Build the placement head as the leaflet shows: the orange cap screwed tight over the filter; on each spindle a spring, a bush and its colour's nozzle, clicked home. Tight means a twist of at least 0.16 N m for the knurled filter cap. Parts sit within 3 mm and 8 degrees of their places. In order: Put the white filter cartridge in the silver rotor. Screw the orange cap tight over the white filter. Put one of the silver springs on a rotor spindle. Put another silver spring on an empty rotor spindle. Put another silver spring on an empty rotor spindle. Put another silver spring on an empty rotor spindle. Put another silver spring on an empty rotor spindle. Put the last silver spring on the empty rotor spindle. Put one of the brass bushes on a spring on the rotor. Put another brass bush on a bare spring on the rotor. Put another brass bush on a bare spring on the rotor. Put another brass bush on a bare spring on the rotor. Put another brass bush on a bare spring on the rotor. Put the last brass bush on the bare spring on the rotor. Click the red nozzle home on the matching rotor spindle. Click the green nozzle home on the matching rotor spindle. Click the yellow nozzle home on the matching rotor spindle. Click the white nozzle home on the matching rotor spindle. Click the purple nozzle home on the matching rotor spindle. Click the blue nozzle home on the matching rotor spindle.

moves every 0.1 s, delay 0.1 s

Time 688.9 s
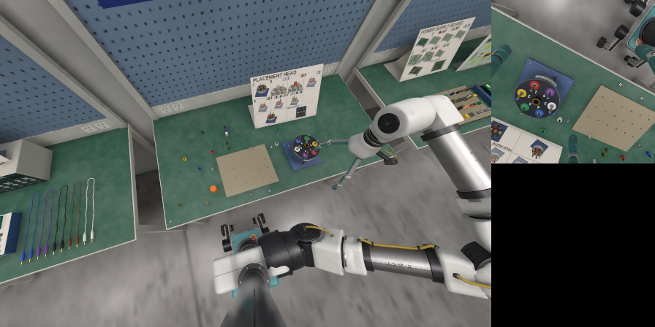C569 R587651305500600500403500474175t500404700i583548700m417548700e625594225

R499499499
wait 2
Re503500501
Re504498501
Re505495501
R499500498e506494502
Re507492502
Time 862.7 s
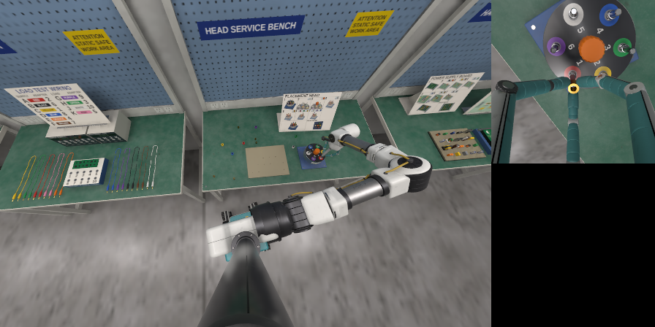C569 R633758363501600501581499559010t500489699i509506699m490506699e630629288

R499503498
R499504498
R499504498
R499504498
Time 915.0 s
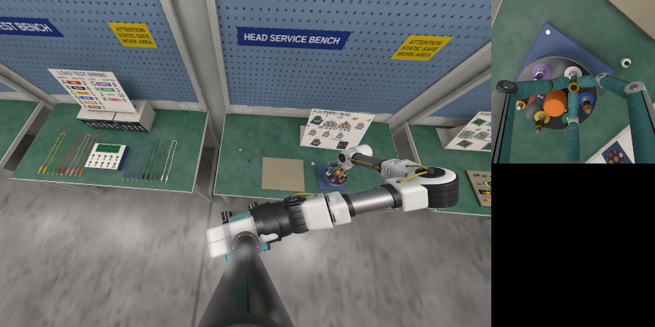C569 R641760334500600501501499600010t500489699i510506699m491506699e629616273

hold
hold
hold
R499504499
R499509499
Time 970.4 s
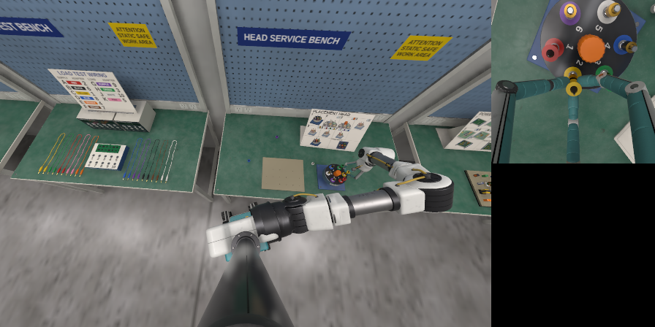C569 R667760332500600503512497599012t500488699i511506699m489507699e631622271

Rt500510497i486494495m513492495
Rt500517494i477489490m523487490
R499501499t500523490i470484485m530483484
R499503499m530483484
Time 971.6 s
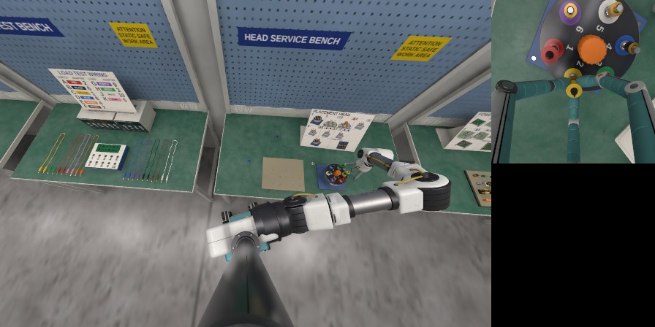C569 R668762332501600503512497599009t500490698i510505698m490507698e633624273

R499503500
R499499500
R499497500
R499495500
hold
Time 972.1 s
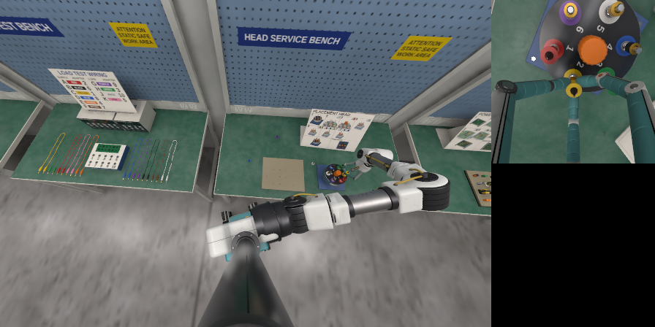C569 R668762332500600503512497599010t500490698i510505698m490507699e633624273

hold
Ri469488485m529481484
hold
hold
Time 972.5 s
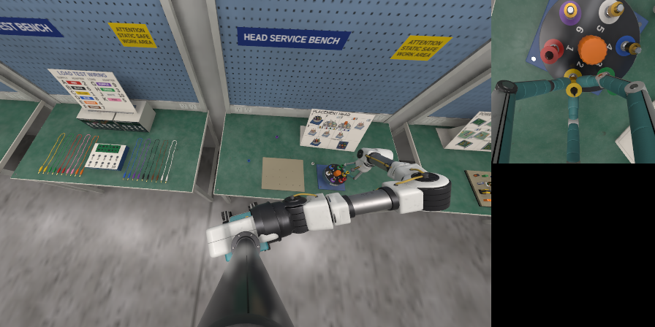C569 R667762332500600503512497599010t500490698i510505699m489507699e632624272

Rt500511497i484493494m515490494
Rt500501500i500499500m501500500
Rt500499500i501500500m499501500
R499497499t500499499i501501499
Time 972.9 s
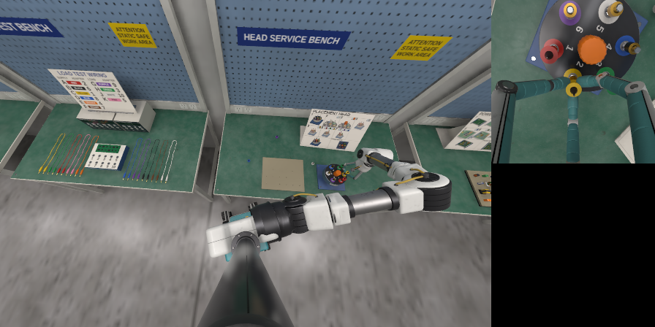C569 R667762332500600503512497599012t500489699i511506699m489507699e631623272

Rt500499499i501501499m499501499
Rt500499499i501501499m498501499
Rt500492500i507504500m494504500
Rt500490501i506504501m494503501
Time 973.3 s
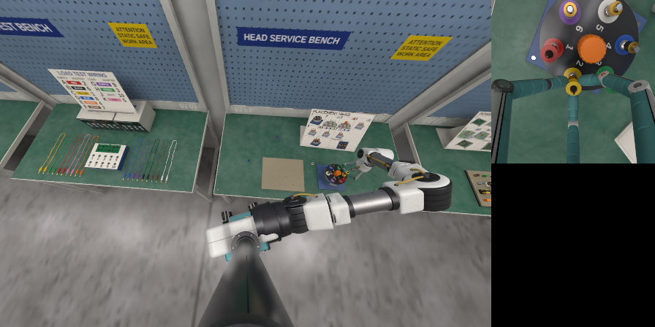C569 R667761332500600503512497599018t500486698i513507698m486508698e631623272

Rt500493501
hold
hold
R500498500
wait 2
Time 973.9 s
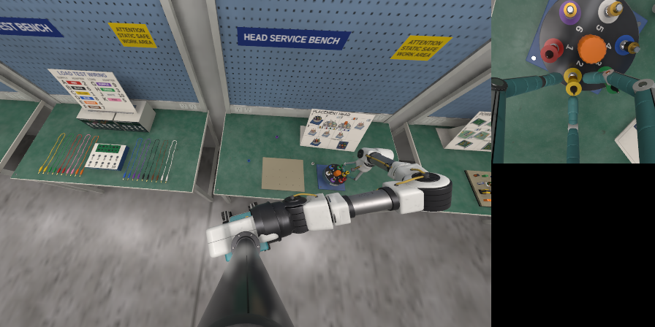C569 R667761332500600503512497599032t500477699i519511700m481511699e631623272

hold
hold
R499488499i501501500m499501500
R497476500
R488465506500499500500
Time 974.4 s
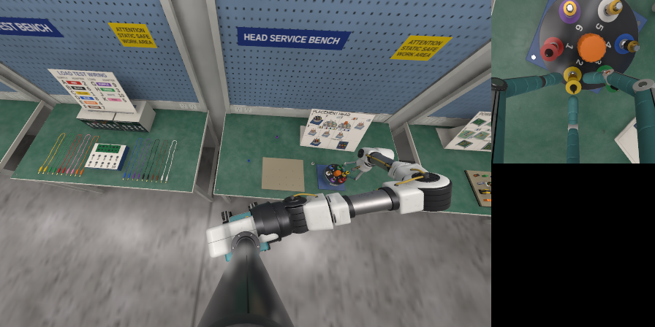C569 R667761332500600503512497599032t500477699i519511700m481511699e631623272

R475463513
R459475524500497500500
R449490531499497500500
R442507536499496500500
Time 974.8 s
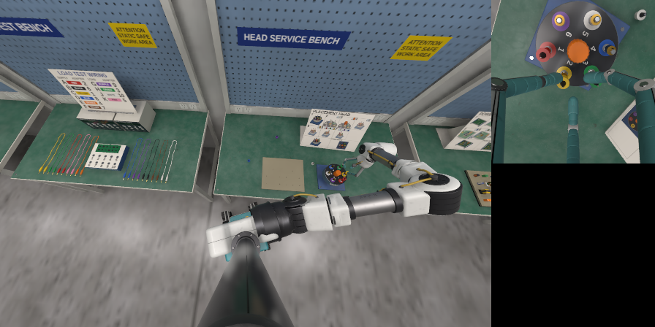C569 R660750337501600503510497599033t500477699i520512700m480512699e629617271

R441517538499496501500
R443525537499496501500
R446532535500496501500
R450541532500495500500
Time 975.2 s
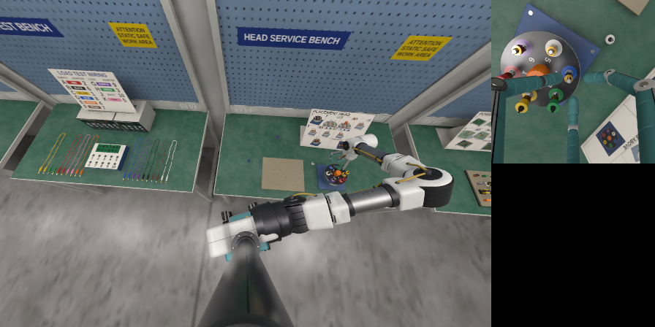C569 R644754348500600501507499600033t500477699i520512700m480512699e631622276

R456549528500495500500
R465555522500496500500
R474559516500497500500
R483557509500498500500
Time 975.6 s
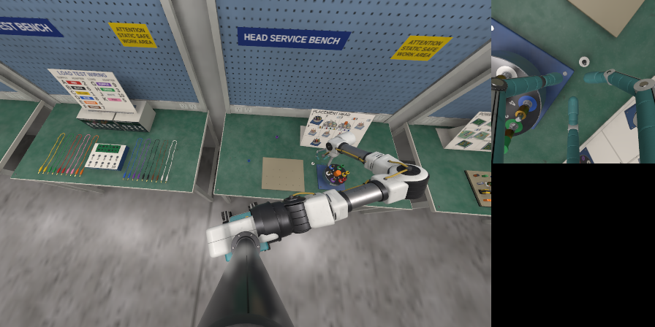C569 R628772358500600500501500600033t500477699i520512700m480512699e633644285

R490551504
R495540501
R498529499
R499517499501499499500
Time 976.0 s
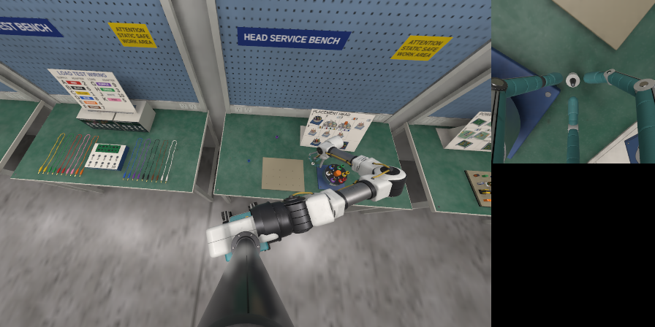C569 R625787360499600500500500600033t500477699i520512700m480512699e632655288

hold
hold
hold
hold
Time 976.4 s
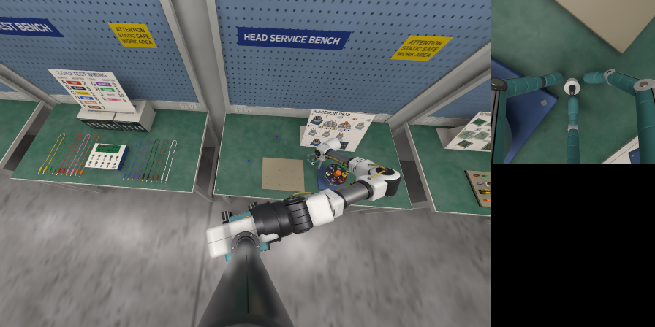C569 R625791360500600500499500600033t500477699i520512700m480512699e632659289

hold
hold
R500497498
hold
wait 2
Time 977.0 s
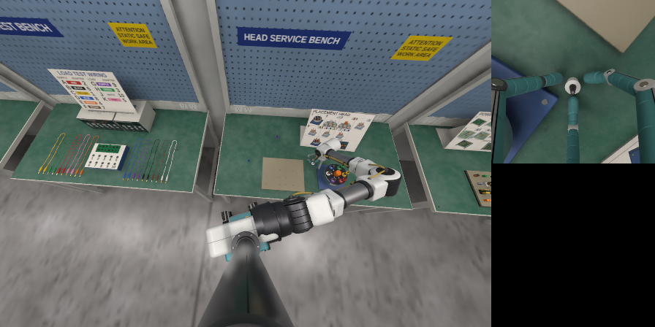C569 R625791360500600500499500600033t500477699i520512700m480512699e632658289

hold
R499499499t500499500
R499500498t500504499i494496498m506496498
Rt500501500i498499500m502499500
Rt500503500i496498500m503498500
Rt500503501i498499501m502499501
R499498499i496498500m503498500
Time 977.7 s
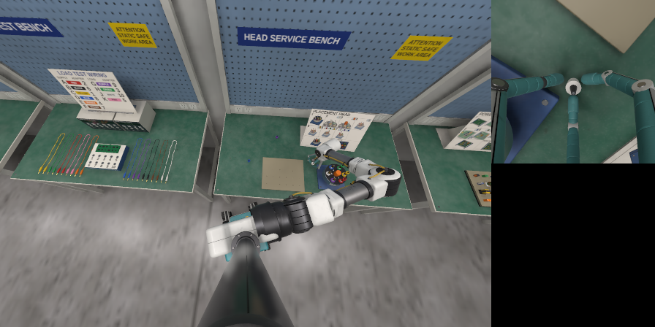C569 R625792360500600500499500600028t500479699i517510699m483510699e632658289

Rt500504500i496498500m503498500
Rt500505500i496498500m504498500
Rt500505500i496498500
Rt500504500i496498500m504498500
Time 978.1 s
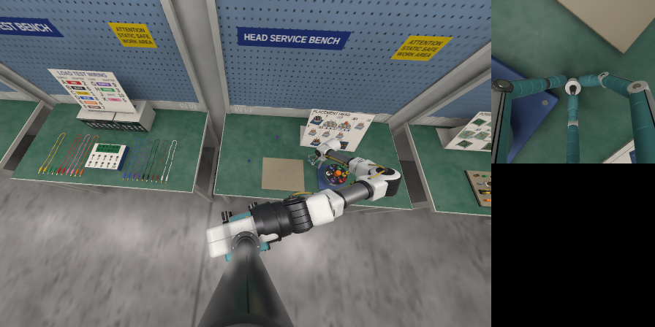C569 R625791360500600500499500600017t500485699i512507699m487508699e632658289

Rt500501499i498498499m502499499
Rt500505498i493495497m507495497
Rt500508497i490494496m510494496
hold
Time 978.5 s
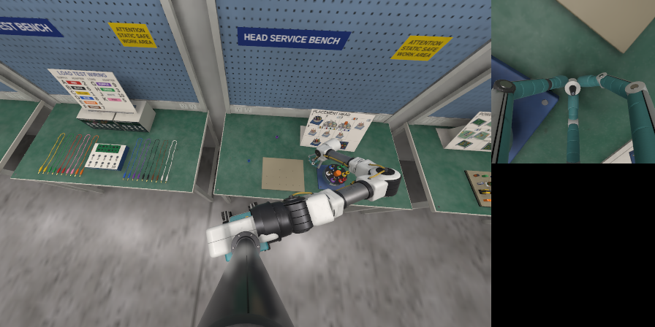C569 R625791360500600500499500600013t500486699i511506699m489507699e632658289

hold
R499488498
R500476497
R503459492
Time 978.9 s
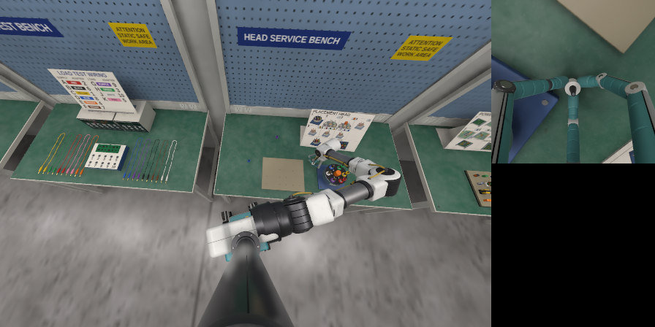C569 R625791360500600500499500600013t500487699i510506699m489507699e632658289

R507448485
R513443474
R519442464501499501500
R523446456
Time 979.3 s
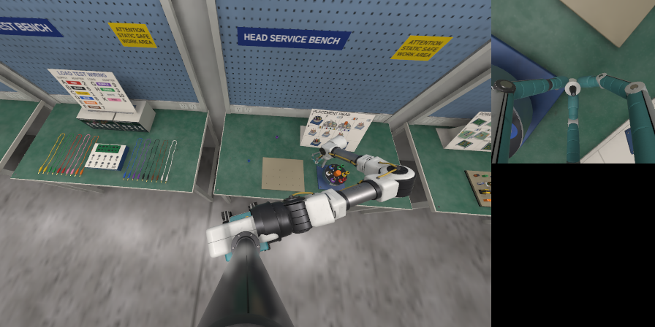C569 R627777356500600501499499600013t500487699i510506699m489507699e633643285

R526451453501499501500
R525459453
R522468458500499500500
R516482468
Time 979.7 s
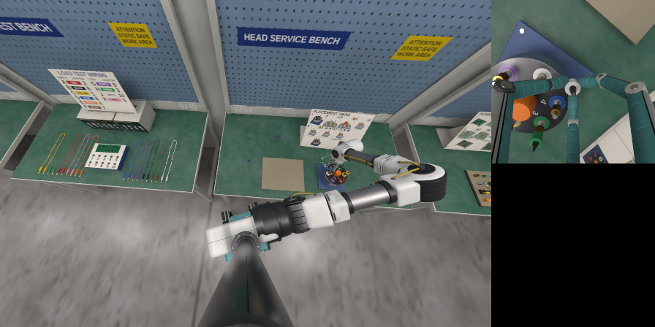C569 R636760341500600502497498600013t500487699i510506699m489507699e629616276

R511495478
R505502488
hold
hold
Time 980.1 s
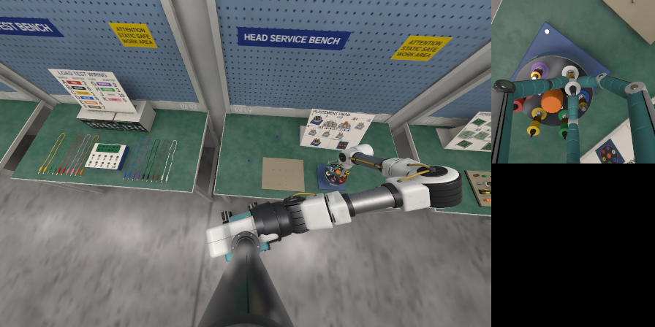C569 R640757335500600502497498600013t500487699i510506699m489507699e628613274

hold
hold
R499499499
hold
hold
R499499499
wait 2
R499501500
R499502501
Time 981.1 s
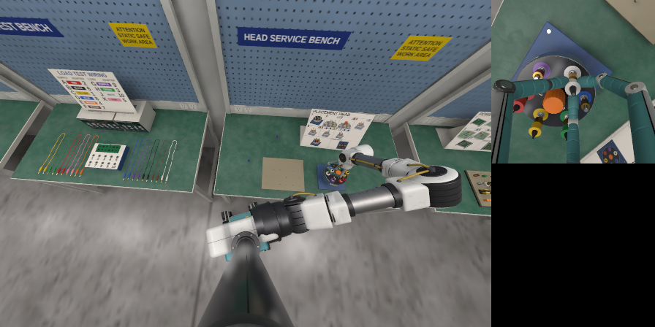C569 R640758334500600502497498600013t500487699i510506699m489507699e628614274

R499503501
R499503500
R499503499
R498503499
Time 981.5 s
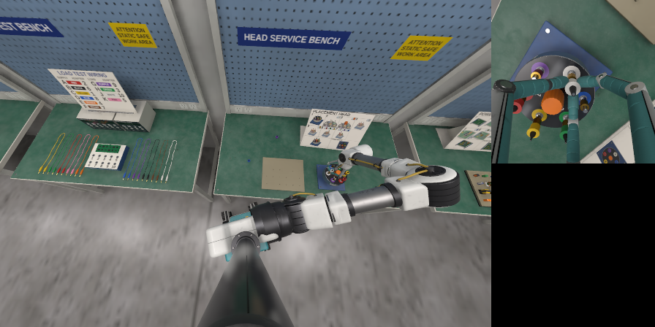C569 R640759335500600502497498600013t500487699i510506699m489507699e628615274

hold
hold
Ri491493496m508494497
R499500499
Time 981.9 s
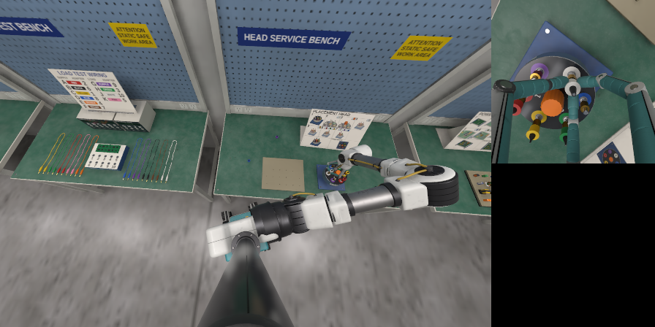C569 R640760335500600502497498600012t500487699i510506699m489506699e628615275

hold
hold
Rt500513496i484490493m516490493
R499500499t500521492i474484487m526485487
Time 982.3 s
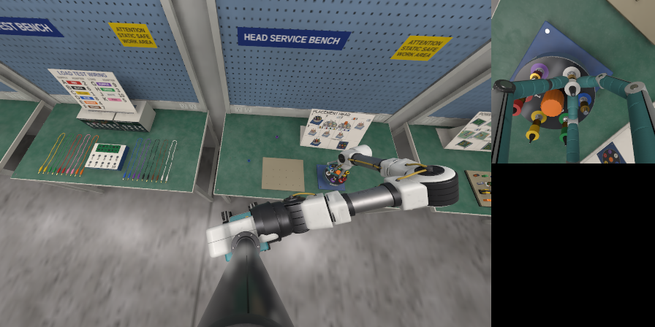C569 R640760335500600502497498600012t500487699i510506699m489506699e628615275

R499502499t500523491i472482485m528483486
R499503499
R499504500t500523491
R499505500i474482486
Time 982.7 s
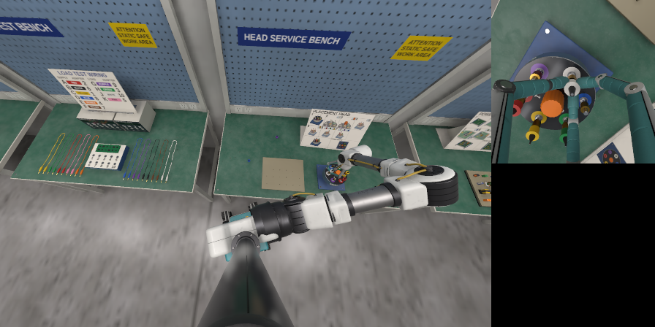C569 R641760335500600502497498600010t500487698i508506698m491506698e629616275

R499506499
R499508499
R499509499
R499509499
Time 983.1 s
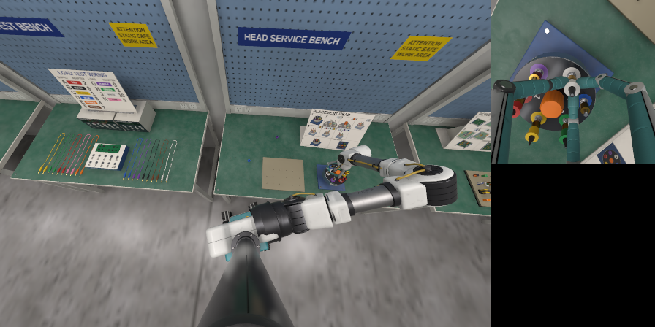C569 R641761335500600502497498600009t500488698i508506698m491506698e629616276

hold
hold
R499502499
R499500499
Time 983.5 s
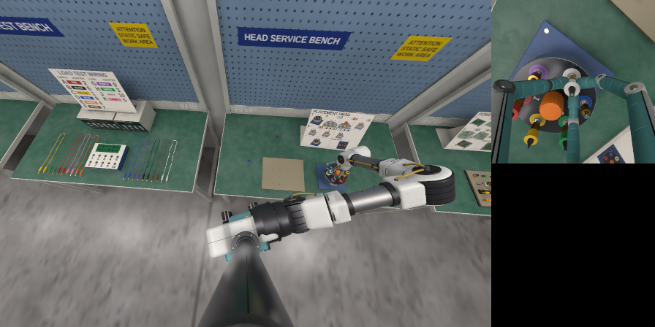C569 R641763335500600502497498600009t500488698i508506698m491506698e630617276

R499498499i475481486m525482487
R499496499
hold
hold
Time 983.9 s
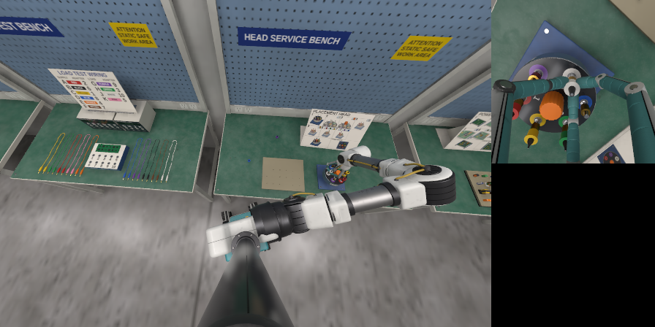C569 R641762335499600502497498600010t500487698i508505698m491506698e629617276

hold
Rt500512496i487490494m513491494
Rt500501500i499500500m500500501
Rt500499500i501500500m499500500
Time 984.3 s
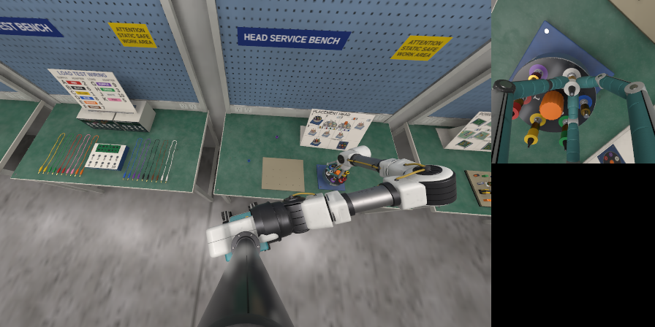C569 R640762334499600502497498600011t500486699i510506699m490506699e629617275

Rt500499500i501501500m499501500
Rt500499499i501501499m499501499
Rt500498499i501501499m498501499
Rt500492500i508505500m493504500
Rt500491501m492504501
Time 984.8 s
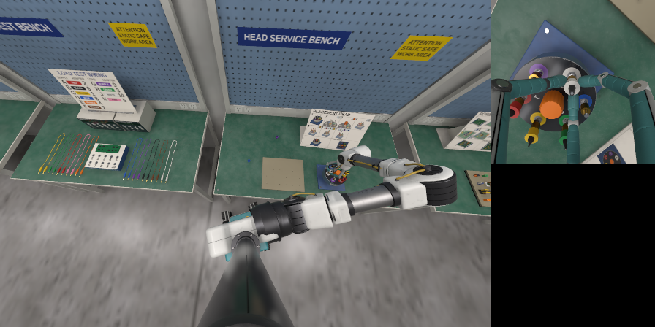C569 R640762334500600502497498600018t500483698i512507698m488508698e629616275

Rt500495501
Ri503501501
hold
R499498498
R500498498
hold
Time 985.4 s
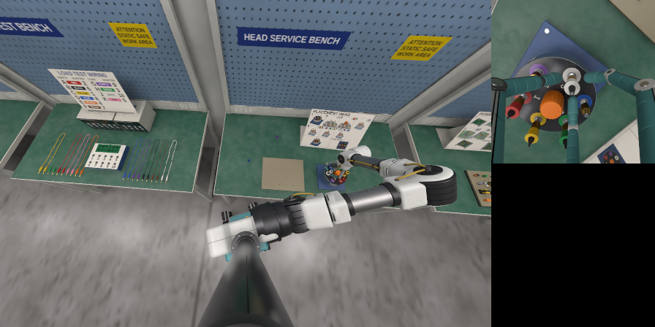C569 R640762334500600502497498600034t500477699i520512700m481511699e629616275

hold
hold
hold
R498487499
R496477501
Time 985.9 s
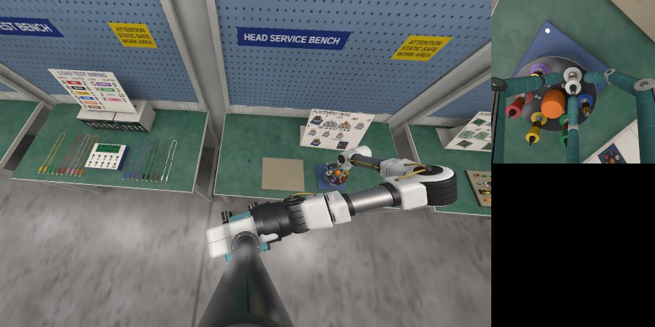C569 R641761334500600502497498600034t500477699i521512700m481511699e629616275

R486471512
R473475525
R461487538
R454500547
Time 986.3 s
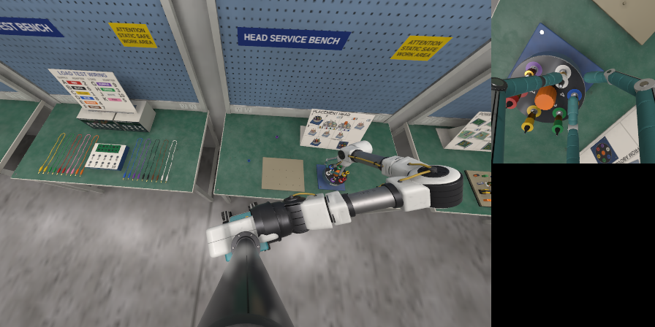C569 R636754339500600502497498600034t500477699i520512700m481511699e627613274

R450510550
R449515552
R449517552
R449518552500501500500
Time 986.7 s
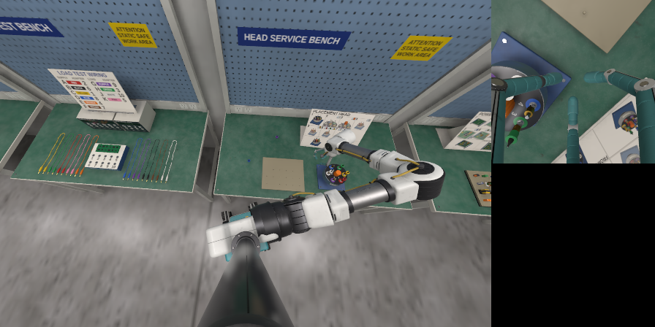C569 R621757355500600501497499600034t500477699i520512700m481511699e630623281

R449518551
R449518551
R450517551
R450517551
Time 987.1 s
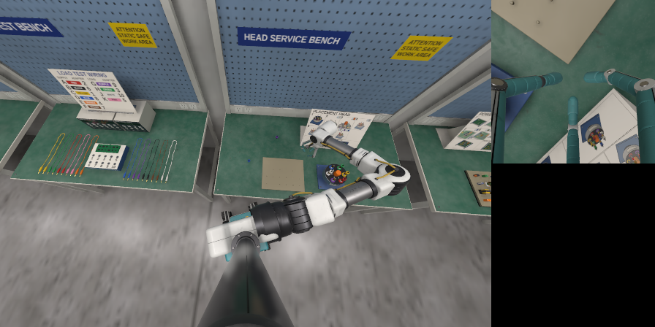C569 R603764374499600501497499600034t500477699i520512700m480511699e631660291

R449517551e463591538
R448518551500501499500e454576544
R447517551
R448517551
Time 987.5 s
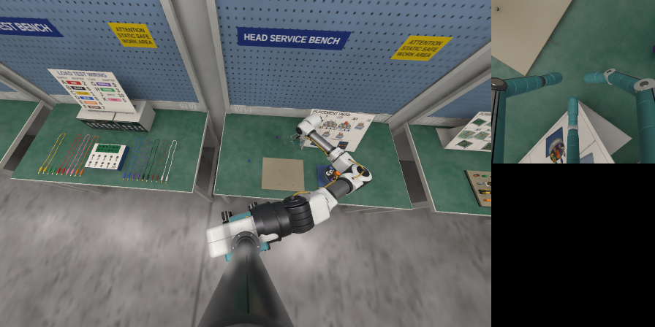C569 R589769389499600500498500600034t500477699i520512700m480511699e622682300

R448517551
R449519550
R451522549
R455526545
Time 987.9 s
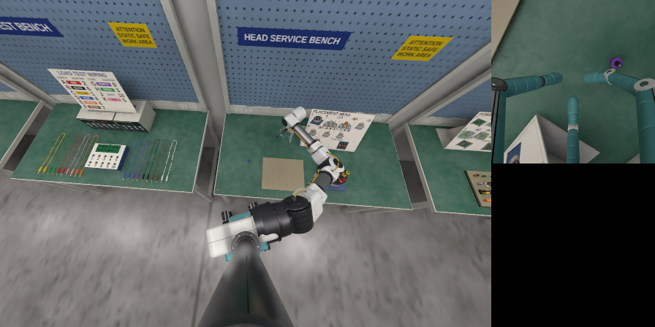C569 R571777407499600500498500600034t500477699i520512700m480511699e599699319

R464531535
R475534524
R486532512
R494526504
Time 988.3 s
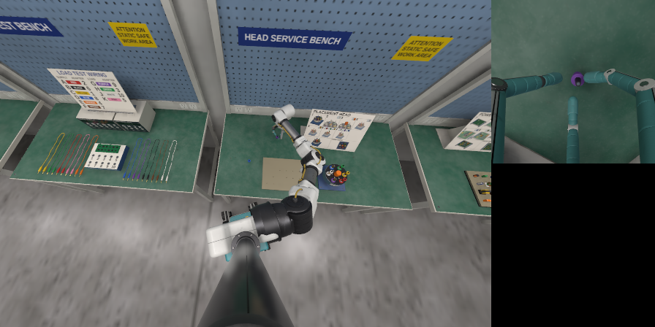C569 R563786417500600500498500600034t500477699i520512700m480511699e586702327

R498515500
R500507499
hold
hold
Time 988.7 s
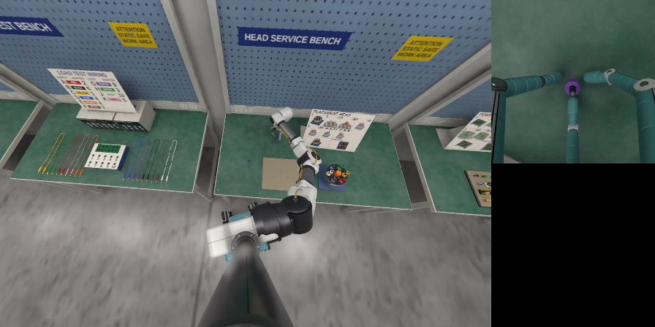C569 R562792418500600500498500600034t500477699i520512700m480511699e582704328

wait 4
R500497498
hold
hold
R499498498
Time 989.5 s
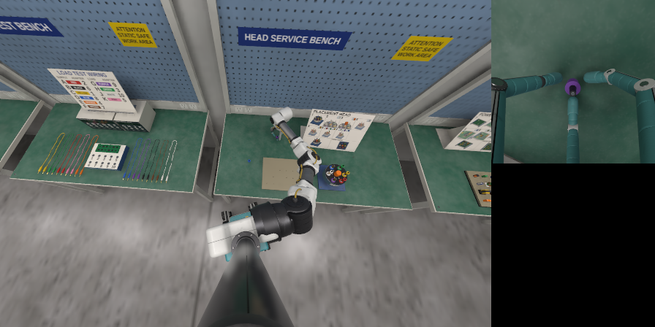C569 R562792418500600501498499600034t500477699i520512700m480511699e582704328

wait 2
Rt500504500i495497500m504498500
hold
Rt500505500i495497500
Rt500504500i495497500m504498500
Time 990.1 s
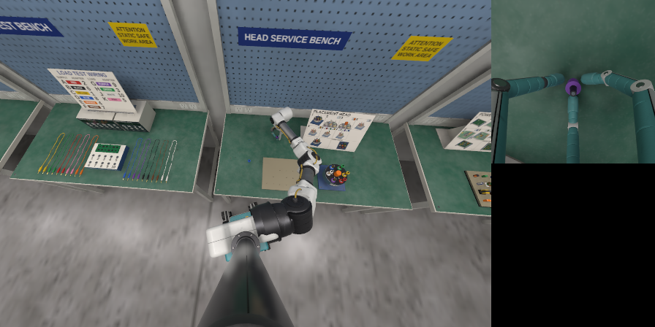C569 R562792418500600501498499600025t500480699i516509700m484509699e582704328

Rt500504500i495497500
Rt500504500i495497500m503498500
Rt500504500i495497500m503498500
Rt500504500i495497500m504498500
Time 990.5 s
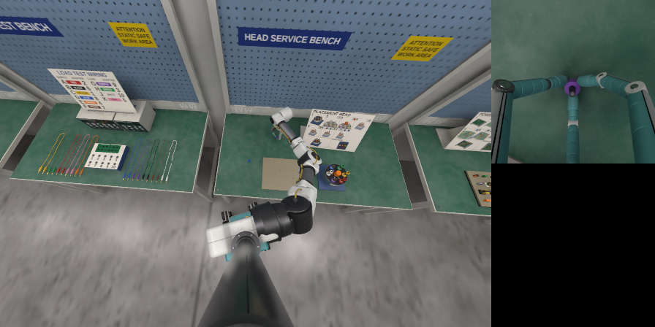C569 R562792418500600501498499600016t500485699i511506700m487508699e582704328

Rt500502499i496498498m503498499
Rt500506498i491495496m508495497
Rt500508497i489494495m510494496
hold
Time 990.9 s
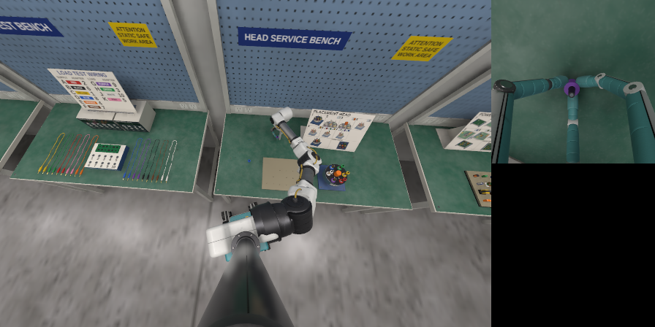C569 R562792418500600501498499600013t500486699i509505699m488507699e582704328

Ri491495496
Rm510494496
hold
hold
